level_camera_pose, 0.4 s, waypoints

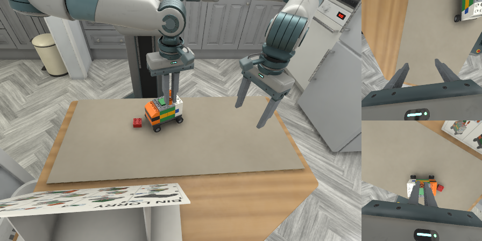R -15 441 495, 0 100 -1, -92 -1 -38, 14. L 242 436 435, 0 100 0, -50 0 86, 90. Base. Camera 594, 4 74 67, 100 -5 0
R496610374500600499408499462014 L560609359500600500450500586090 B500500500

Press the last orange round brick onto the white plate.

R502615382500600500408500462000
